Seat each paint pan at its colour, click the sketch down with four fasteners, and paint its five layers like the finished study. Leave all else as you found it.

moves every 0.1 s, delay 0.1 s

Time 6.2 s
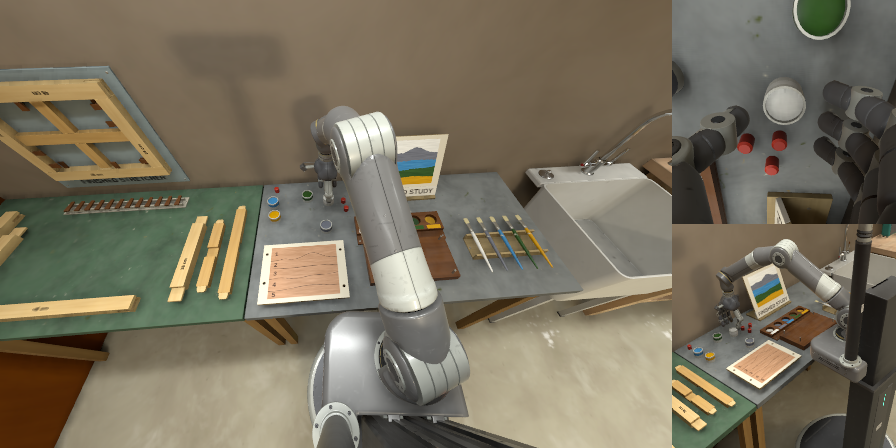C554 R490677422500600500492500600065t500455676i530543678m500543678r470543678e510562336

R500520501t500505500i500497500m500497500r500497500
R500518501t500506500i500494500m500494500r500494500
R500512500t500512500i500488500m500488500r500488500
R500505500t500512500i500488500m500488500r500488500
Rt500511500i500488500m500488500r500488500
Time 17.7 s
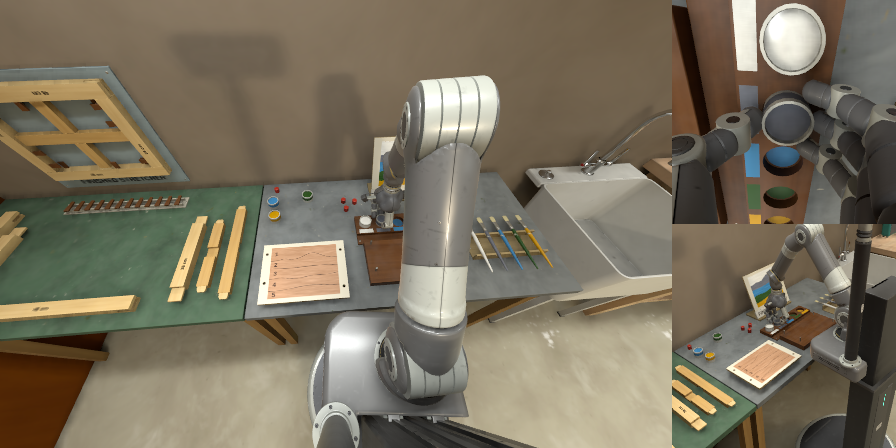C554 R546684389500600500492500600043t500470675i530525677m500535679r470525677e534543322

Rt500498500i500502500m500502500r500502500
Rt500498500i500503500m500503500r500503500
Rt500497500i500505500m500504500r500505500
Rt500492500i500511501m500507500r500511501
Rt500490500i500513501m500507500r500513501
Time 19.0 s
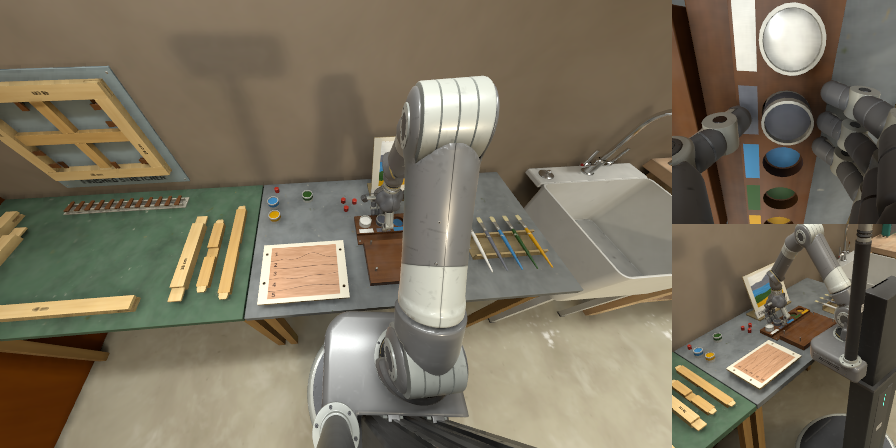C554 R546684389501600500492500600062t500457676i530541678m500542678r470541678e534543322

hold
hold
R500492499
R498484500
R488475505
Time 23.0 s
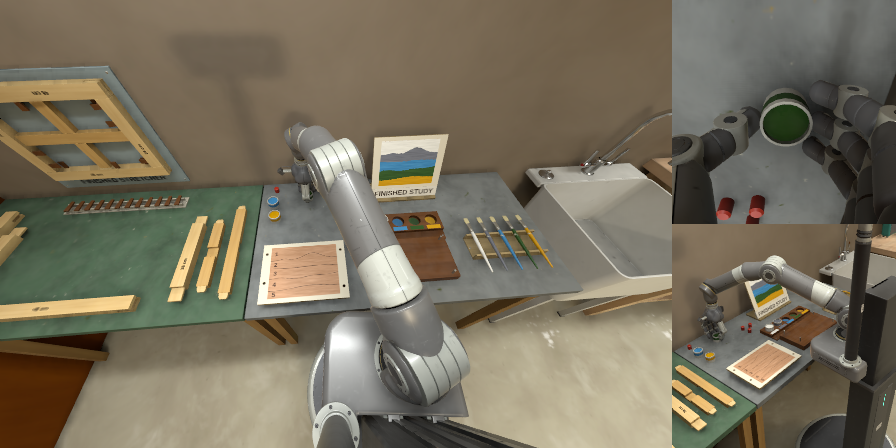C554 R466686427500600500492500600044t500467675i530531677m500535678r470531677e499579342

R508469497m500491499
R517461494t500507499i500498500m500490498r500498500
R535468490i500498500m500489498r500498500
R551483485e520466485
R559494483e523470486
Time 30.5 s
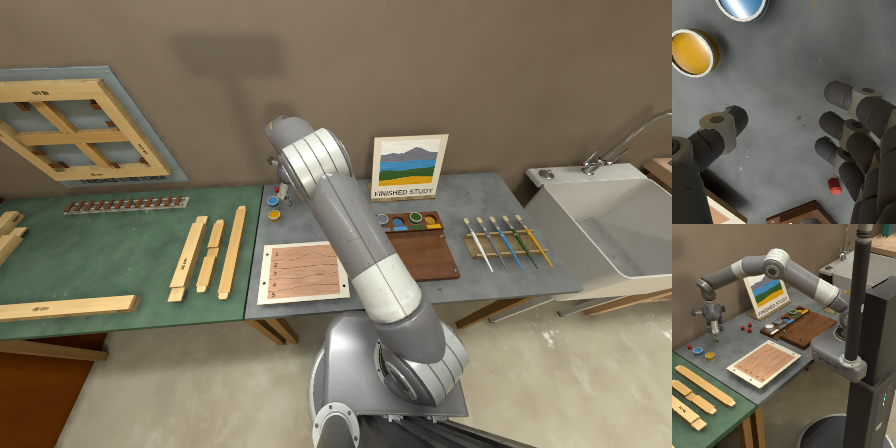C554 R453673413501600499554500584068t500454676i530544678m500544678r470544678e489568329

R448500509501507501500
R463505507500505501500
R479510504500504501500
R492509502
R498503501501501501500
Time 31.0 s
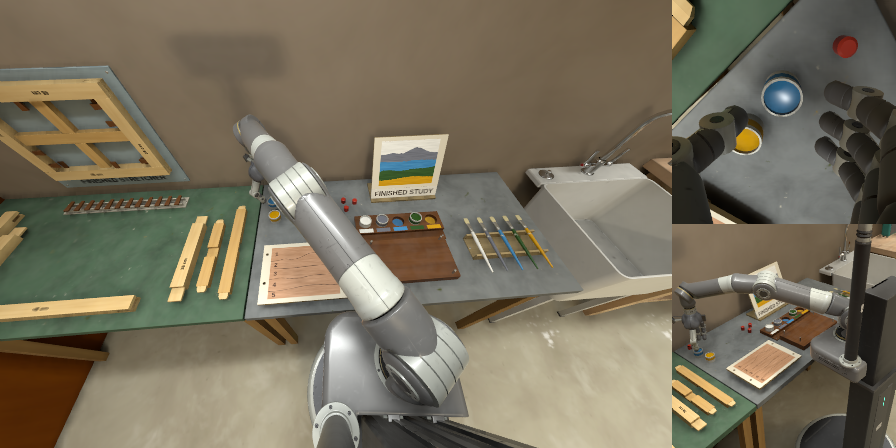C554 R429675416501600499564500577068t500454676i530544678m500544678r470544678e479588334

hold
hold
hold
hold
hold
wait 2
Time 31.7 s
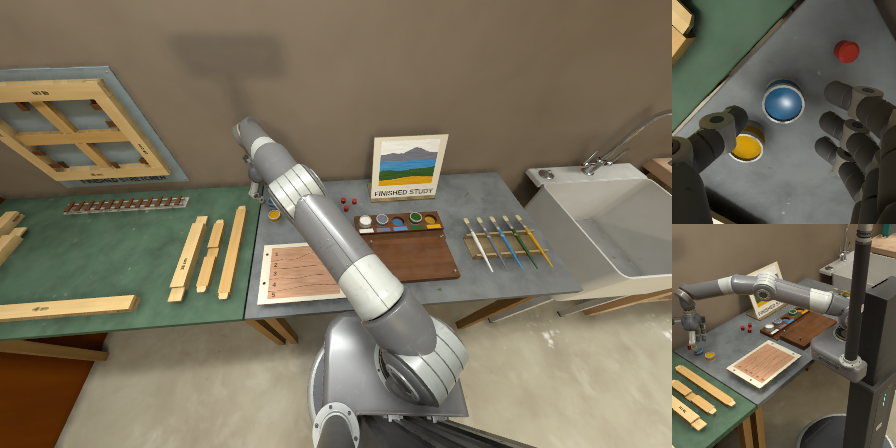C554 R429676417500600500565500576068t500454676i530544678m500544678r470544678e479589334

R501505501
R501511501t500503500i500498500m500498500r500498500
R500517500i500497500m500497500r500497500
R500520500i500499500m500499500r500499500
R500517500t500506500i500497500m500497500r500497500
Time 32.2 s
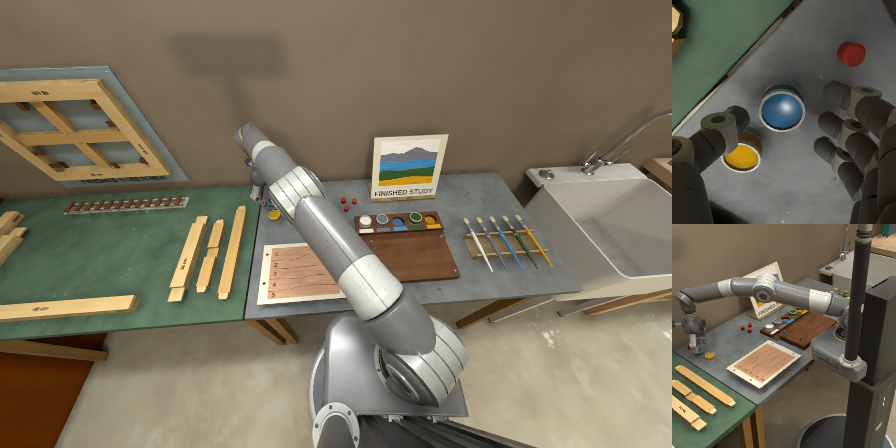C554 R429682417500600500565500576064t500456676i530542678m500543678r470543678e479591334

R500512500t500507500i500493500m500493500r500493500
R500505500t500512500i500488500m500488500r500488500
Rt500512500i500488500m500488500r500488500
Rt500507500i500493500m500493500r500493500
Rt500503499i500500499m500499499r500499499
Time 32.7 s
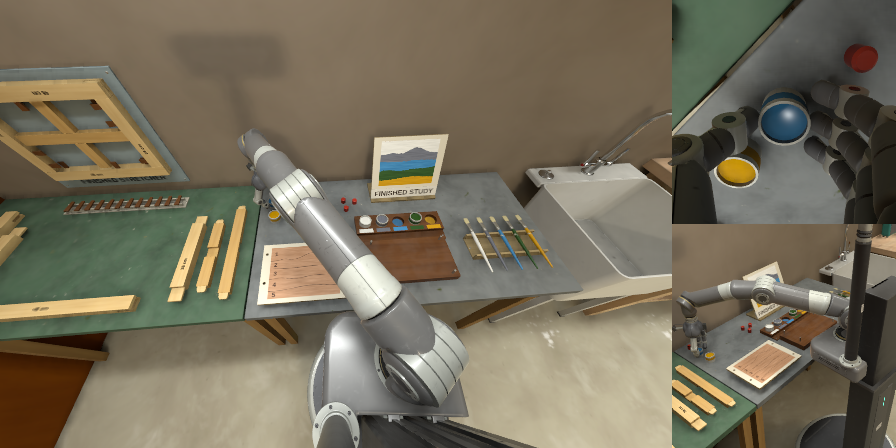C554 R429686417500600500565500576045t500465676i530532678m500533678r470533678e478593335

Rt500505498i500500499m500496498r500500499
Rt500508497i500499499m500495498r500499499
R500499500t500507498m500494499
R500492500t500507499i500497500m500492499r500497500
R502482500500499500500t500506499
R509468498500496500500t500506499m500490498
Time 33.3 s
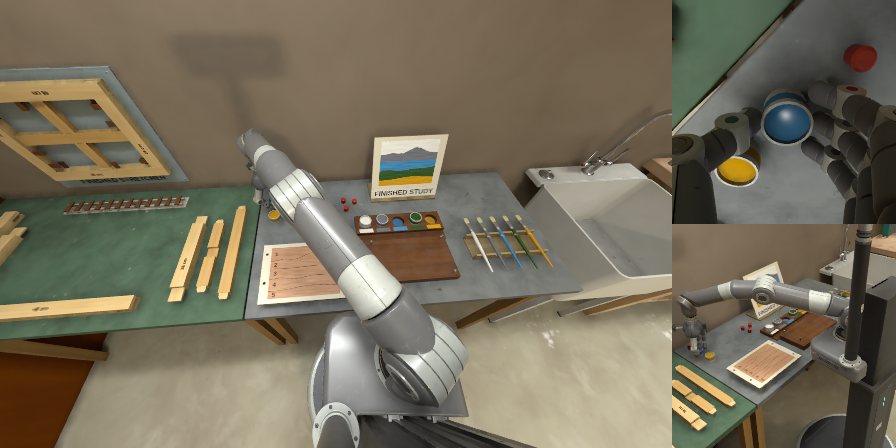C554 R429685417500600500565500576044t500469675i530529677m500535678r470529677e478592334

R519460496500493500500t500507499i500498500m500489498r500498500
R534469493500491500500
R547485491499491500500t500507498
R555495489499491500500e521459487
R560497489500491499500
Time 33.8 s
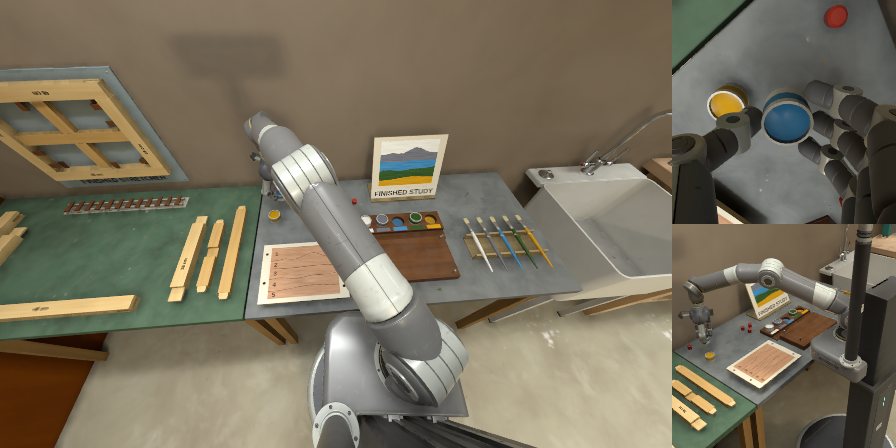C554 R443670415500600500555500584043t500469676i530527677m500535679r470526677e485572330

R561498487500491499500
R562499488499491499500
R562500488499491499500i500499500m500488498r500499500
R561500488499492500500
R562500488500492500500
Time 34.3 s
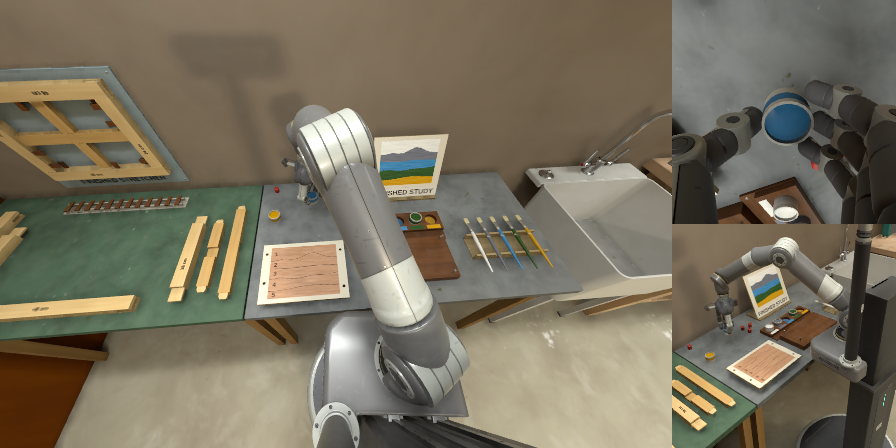C554 R476670408500600500539500592043t500469675i530526677m500535679r470526677e500554324

R562500488500491499500
R561499488499491499500
R561499488499491499500
R562500488500491499500
R562500488500491500500
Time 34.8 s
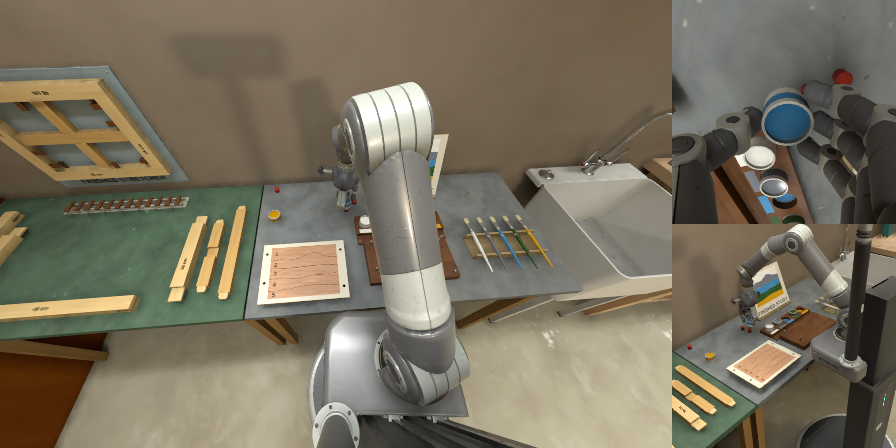C554 R510670401500600500523500597043t500469675i530526677m500535679r470525677e517544320

R561499488499492500500
R561500488499492499500
R561500488500491499500
R561500488500491500500
R553506490500492500500
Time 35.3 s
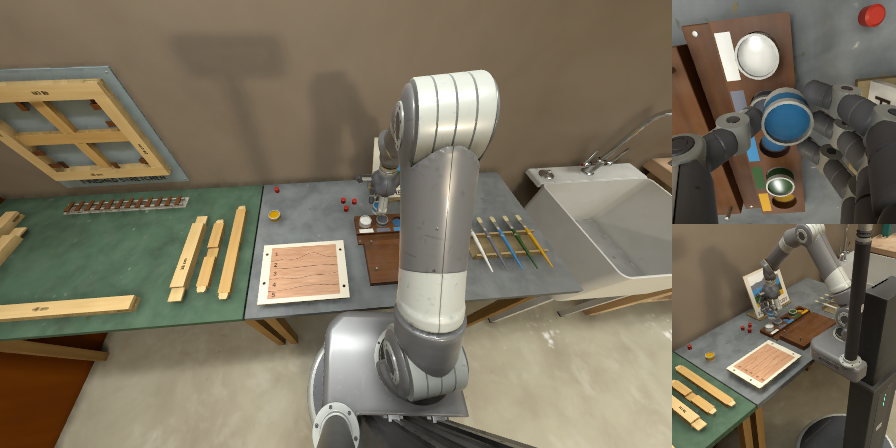C554 R541670395500600500508500600043t500469675i530526677m500535679r470525677e532540318

R541516492500492499500
R524520495500494499500
R510519498500496499500
R503513499
R500505500500499500500
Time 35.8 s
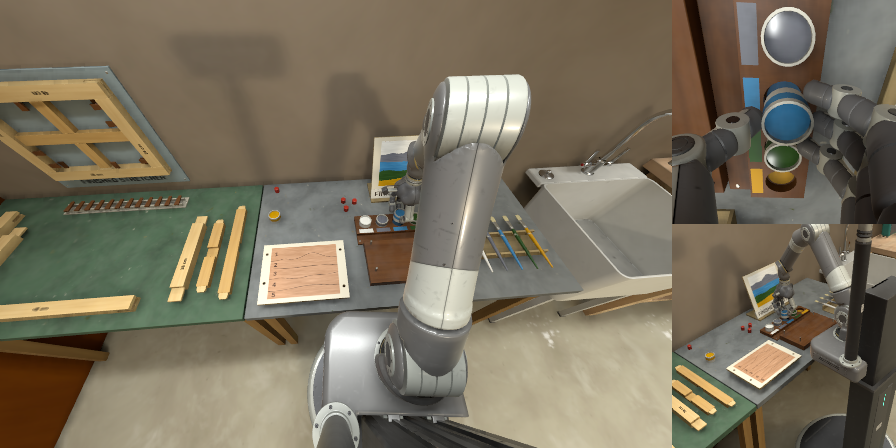C554 R563677391500600500493500600043t500469675i530526677m500535679r470525677e541542321

hold
hold
hold
hold
R499499500
hold
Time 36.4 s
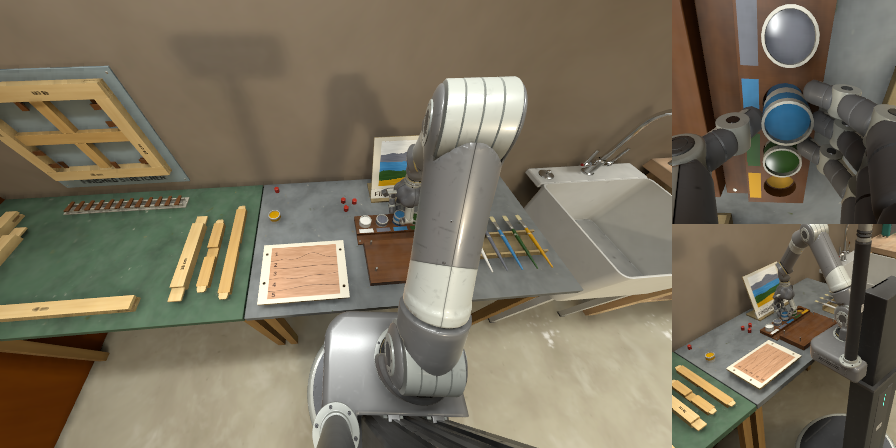C554 R563679391500600500492500600043t500469675i530526677m500535679r470525677e542542322

hold
hold
R500501499
R500503499
R500504499
R501504499t500507499m500487497
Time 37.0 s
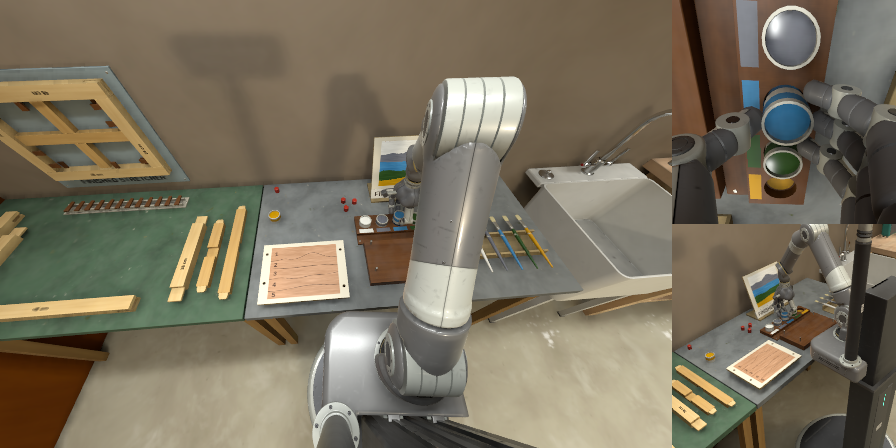C554 R563679391500600500492500600043t500469675i530526677m500535679r470525677e542542322

R501504499
R500505500
R500505500
R500504500
R500504500
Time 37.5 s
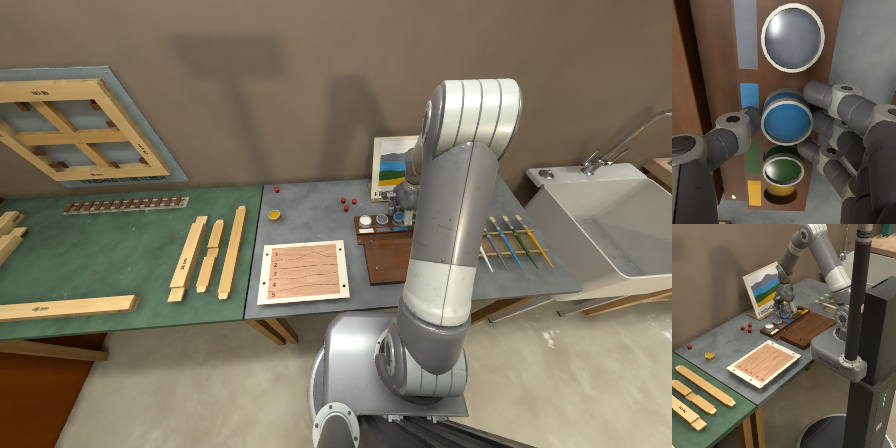C554 R563682391500600500492500600043t500469676i530526677m500535679r470525677e542543323

R500505500
R500504500t500505499m500492498
Rt500501500m500498500
Rt500499500i500501500m500501500r500501500
Rt500498500i500503500m500502500r500503500
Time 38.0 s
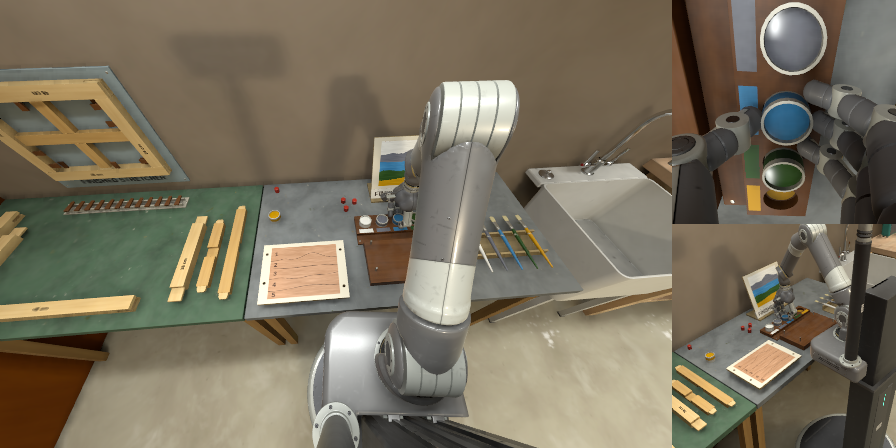C554 R563684391500600500492500600044t500468676i530526677m500535679r470525677e542544324

Rt500496500i500504500m500503500r500504500
Rt500494499i500507500m500505499r500508500
Rt500489500i500513501m500509500r500513501
Rt500491500m500505500
Rt500494500m500501500r500508501
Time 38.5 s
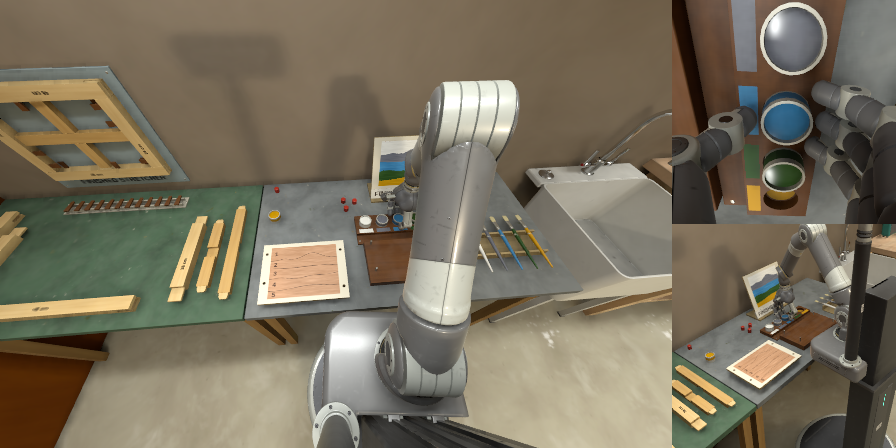C554 R563684391500600500492500600056t500462676i530533677m500541679r470533677e542544324

Ri500504500m500498499
Rr500502500
hold
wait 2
R500492500
R498483500
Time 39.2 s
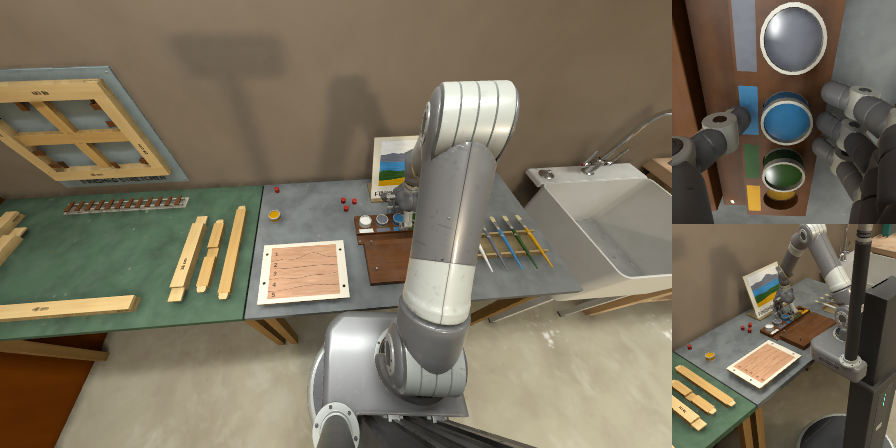C554 R563684391500600500492500600062t500456676i530541678m500541678r470541678e542544324

R487475500
R472472501t500497500i500503500m500503500r500503500
R455482503
R443494503
R438500503e472501499
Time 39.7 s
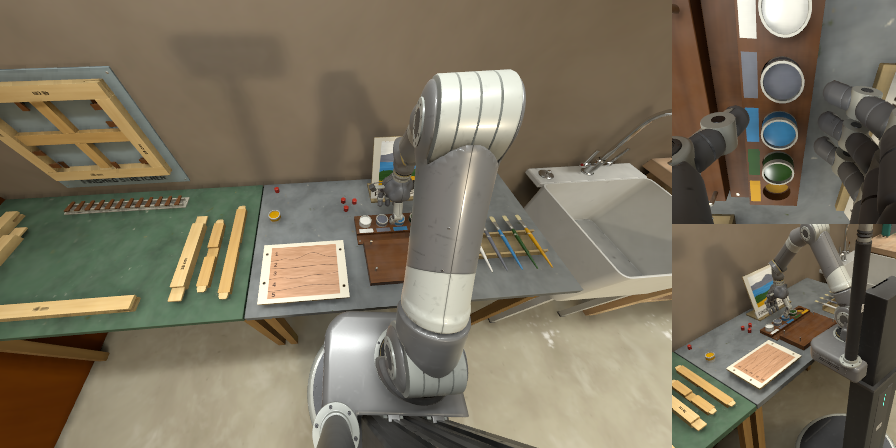C554 R548673392500600500492500600066t500454676i530544678m500543678r470544678e537539318

R438500503
R438500503
R439501504
R438500504
R438500503
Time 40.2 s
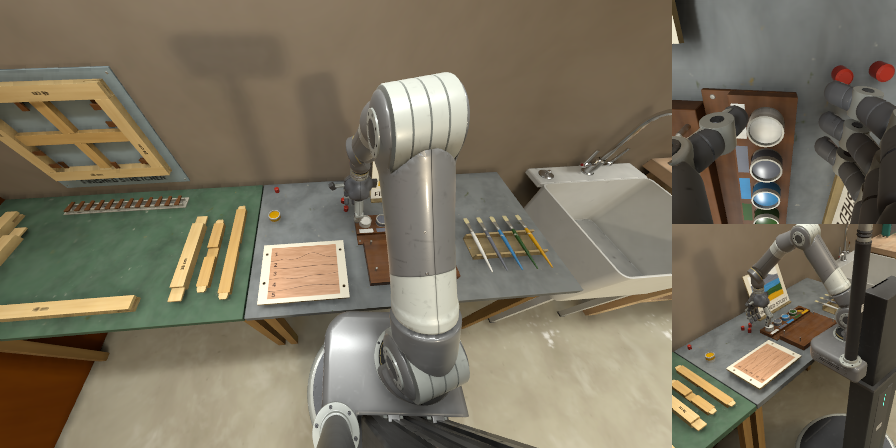C554 R514673393500600500492500600067t500454676i530544678m500544678r470544678e522540317

R439500503
R439500503
R439500503
R438500503
R438500504
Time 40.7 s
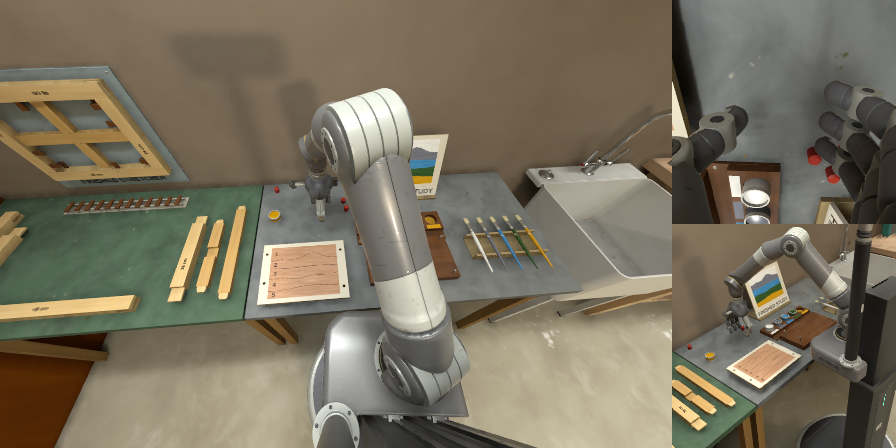C554 R480673395500600500492500600067t500454676i530544678m500544678r470544678e508546318

R439500503
R439500503
R439500503
R442501503
R449502503
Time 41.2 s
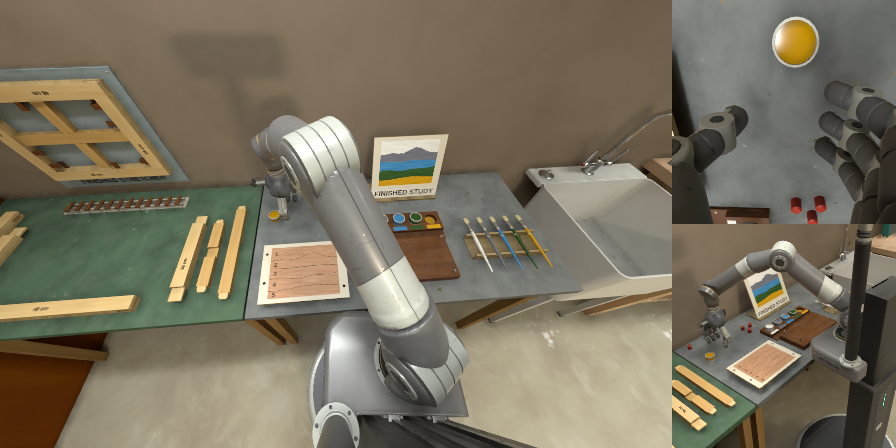C554 R446673396501600500492500600067t500454676i530544678m500544678r470544678e492557321

R467506502
R485510501
R496507501
R499502500
hold
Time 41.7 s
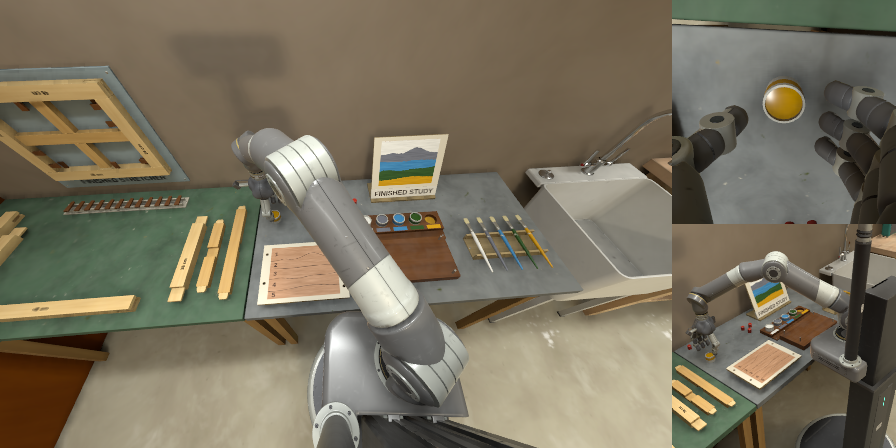C554 R433676397500600500492500600067t500454676i530544678m500544678r470544678e484566323

hold
R501500500
hold
R501500500
R502500500
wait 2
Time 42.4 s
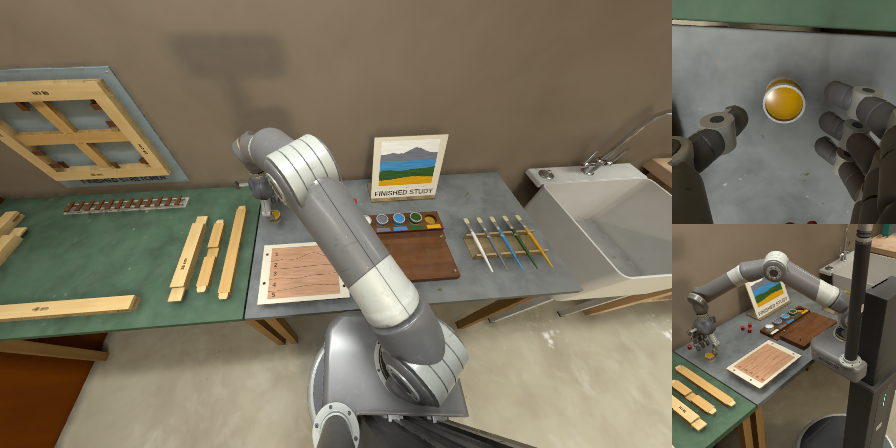C554 R434676397500600500492500600067t500454676i530544678m500544678r470544678e485565323

hold
R500505500t500501500i500499500m500499500r500499500
R500511501t500505499i500498500m500498500r500498500
R500517501t500501500i500499500m500499500r500499500
R499520501t500504500i500498500m500498500r500498500
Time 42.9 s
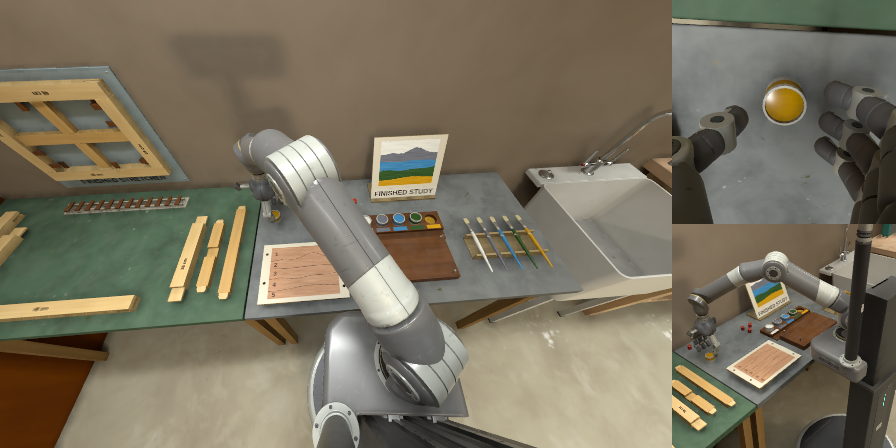C554 R434679397500600500492500600066t500455676i530544678m500543678r470544678e484566324

R500518500t500503500i500497500m500497500r500497500
R500512500t500511500i500489500m500488500r500488500
Rt500512500i500488500m500488500r500488500
Rt500512500i500488500m500488500r500488500
R500500500t500502500i500499500m500499500r500499500
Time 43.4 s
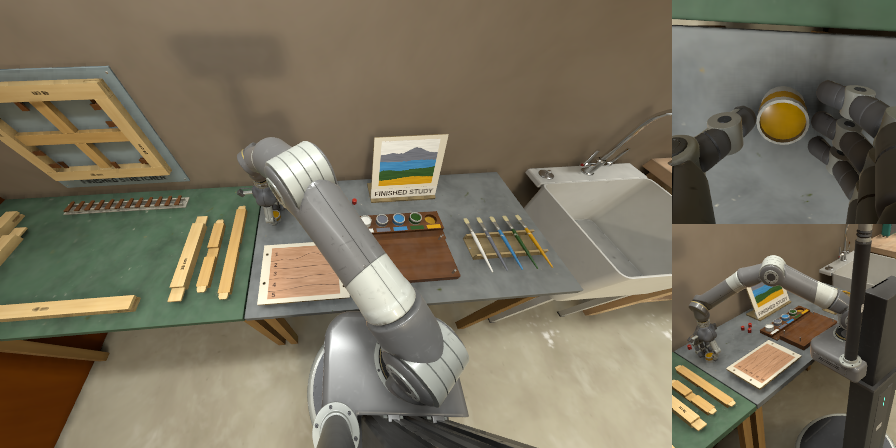C554 R434686397500600500492500600048t500463676i530535678m500534678r470534678e483570326

Rt500502499i500501500m500498499r500500499
Rt500505498i500501499m500496498r500500499
Rt500507498i500498499m500495499r500498499
R500498500t500509498i500496499m500493499r500496499
R500491500t500508498
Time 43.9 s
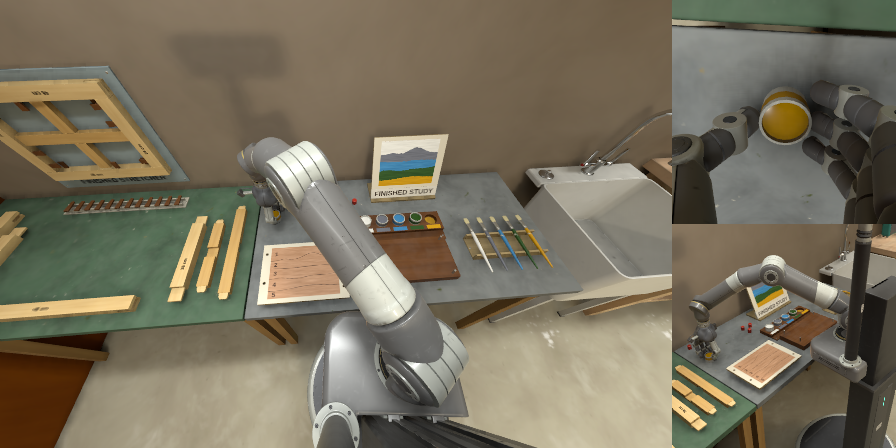C554 R434686397500600500492500600044t500467676i530531677m500534678r470531677e483570326

R502482500m500491498
R509469500i500498500m500490498r500498500e506483491
R520460500
R537468498m500489498
R555484499
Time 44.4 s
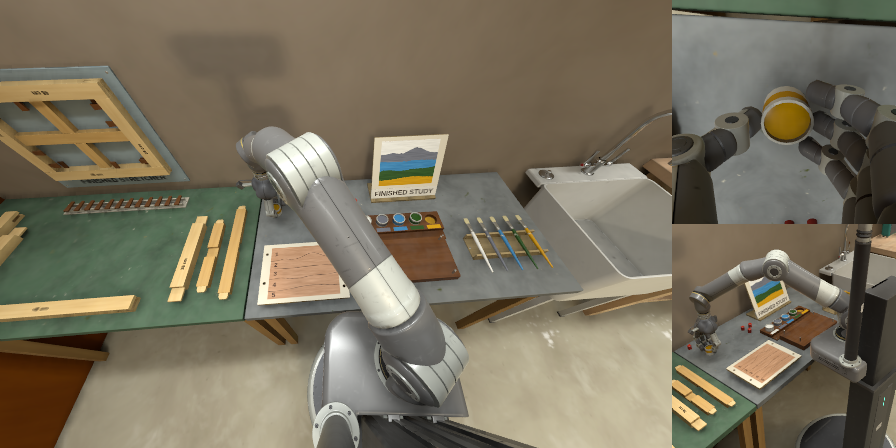C554 R438674397500600500492500600044t500468675i530528677m500535679r470527677e487562322

R562495499
R563498499
R563499498
R563500498
R563500498
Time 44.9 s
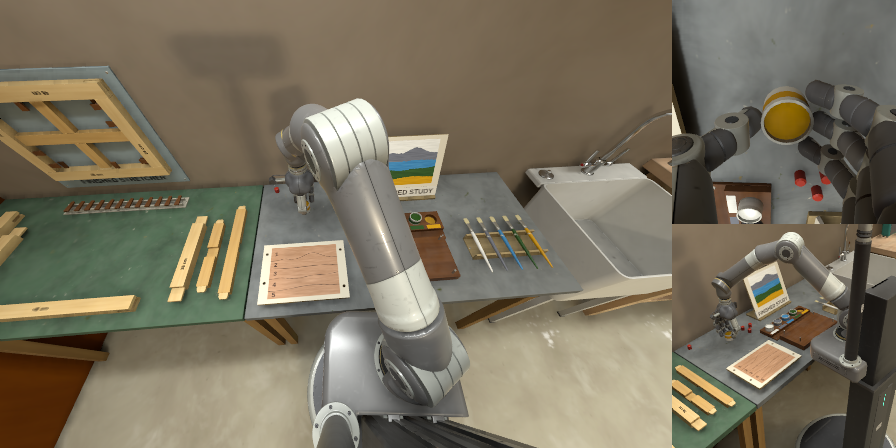C554 R470670397500600501492499600043t500468675i530527677m500535679r470526677e503548319

R562499499
R562499499
R563500498
R563500499
R563500499
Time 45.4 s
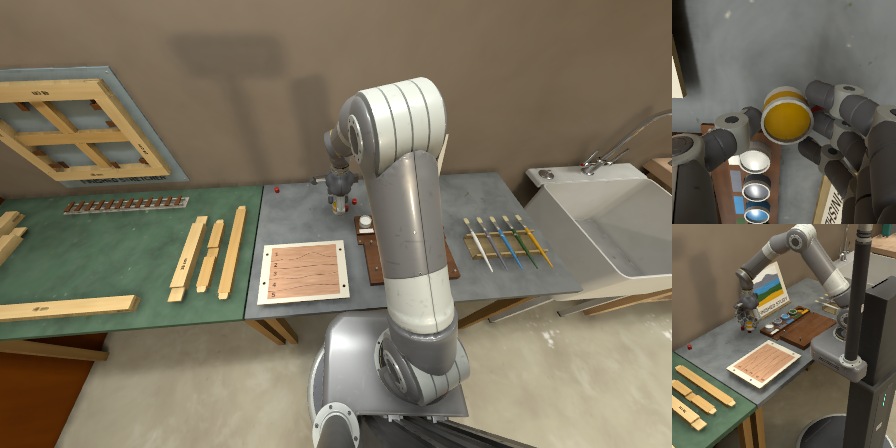C554 R505670396500600500492500600043t500468675i530527677m500535679r470526677e518542317

R562500498
R562500498
R563499499
R563499499e520501503
R562500498
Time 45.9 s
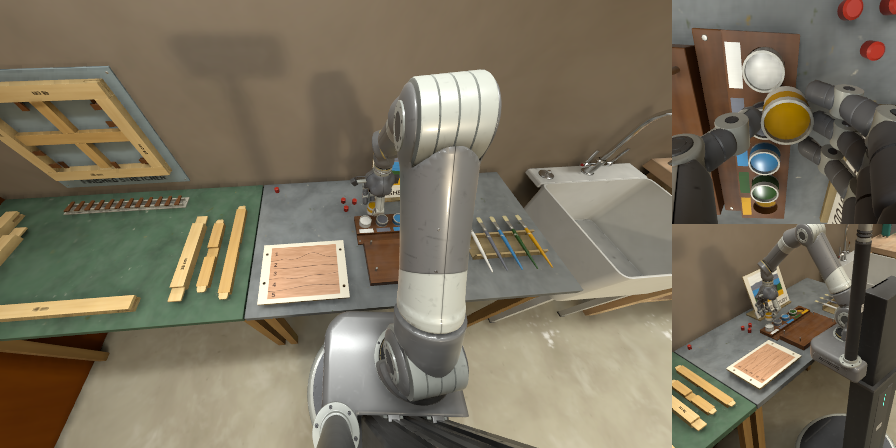C554 R539670395500600500492500600043t500468675i530527677m500535679r470526677e532539318

R562500498
R563499499
R563500499
R562500499
R560501498
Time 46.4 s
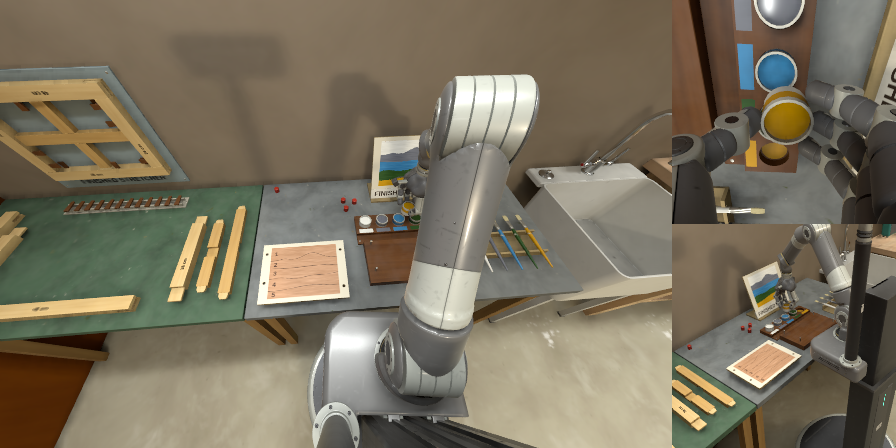C554 R574670394500600500492500600043t500468675i530527677m500535679r470526677e545542321

R551509498500500499500
R537518499
R520521500
R507518500
R501509500
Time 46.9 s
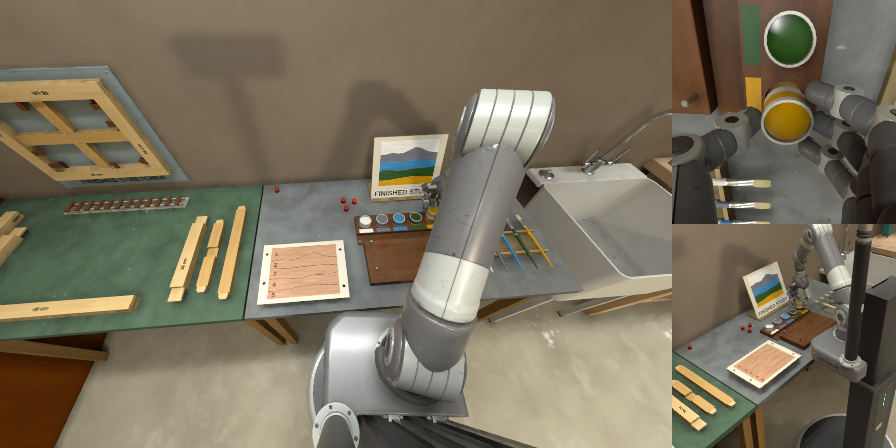C554 R598676394500600499492501600043t500468675i530527677m500535679r470526677e556548326

hold
hold
hold
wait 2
R499500500
hold
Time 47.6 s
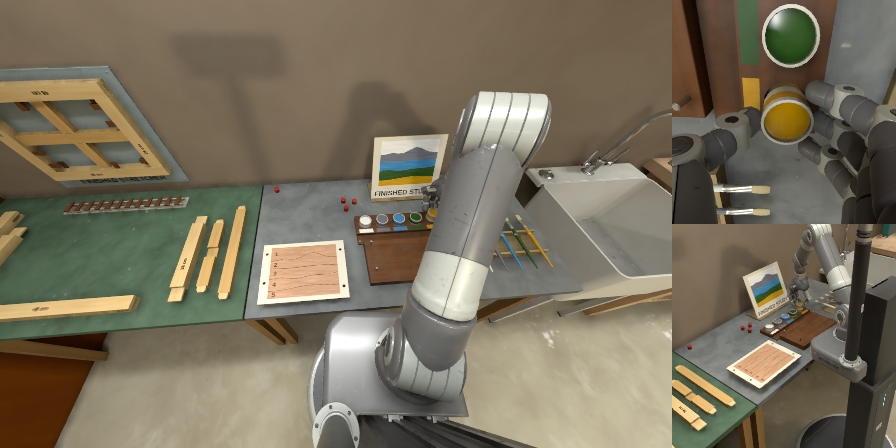C554 R598678394500600500492500600043t500468675i530527677m500535679r470526677e557549327

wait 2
R500500500
R501502500
R501505500
R501505500t500506499m500488497
R500505499
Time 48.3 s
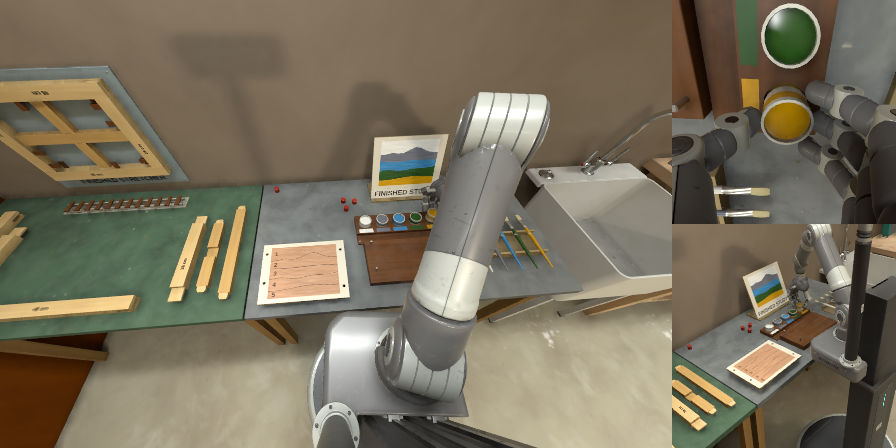C554 R598680394500600500492500600043t500468675i530527677m500535679r470526677e557549328

R500505499
R500505500
R500505500
R500505500
R500504500
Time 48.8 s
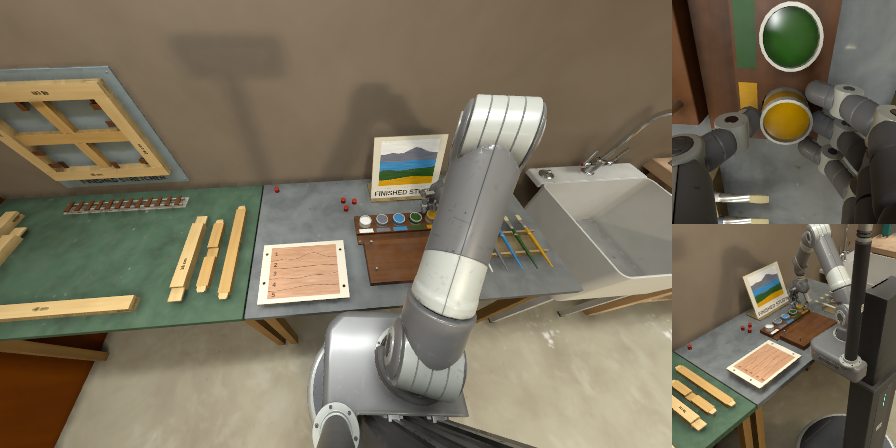C554 R598683394500600500492500600043t500468676i530527677m500534678r470526677e558551329

R500503500t500503499m500494499
Rt500501500m500499500
Rt500498500i500502500m500502500r500502500
Rt500497500i500503500m500503500r500503500
Rt500496500i500505500m500504500r500505500
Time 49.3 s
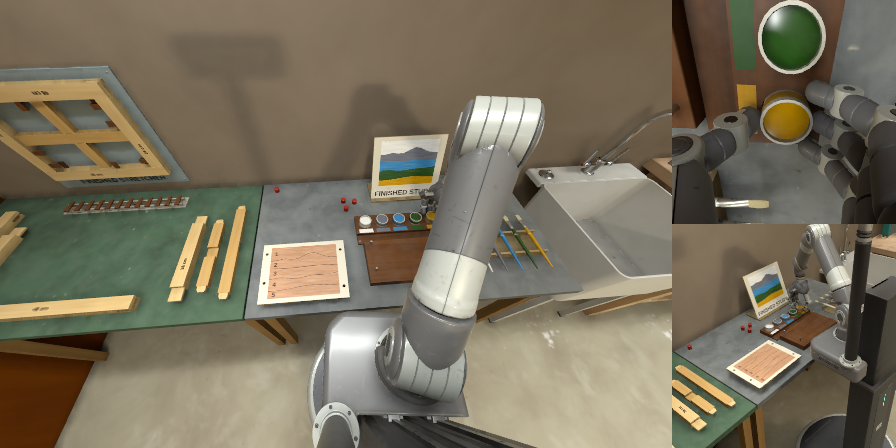C554 R598684394500600500492500600046t500467676i530527677m500535679r470527677e558551329

Rt500492500i500510501m500507500r500510501
Rt500491500i500511501r500511501
Rt500493500m500503500r500510501
hold
Ri500502500
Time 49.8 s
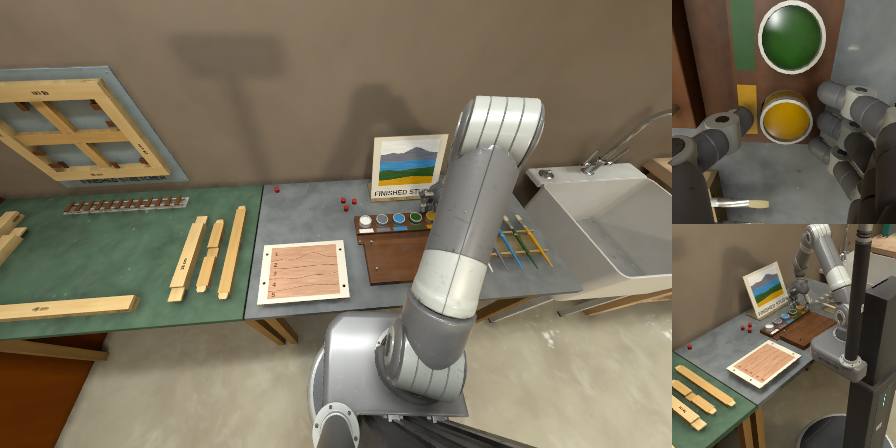C554 R598684394500600500492500600061t500458676i530539678m500542678r470538678e558551329

hold
Ri500501500
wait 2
R500492500
R500484500500502501500t500504500i500496500m500495500r500496500
R500479500500512500500t500512500i500488500m500488500r500488500
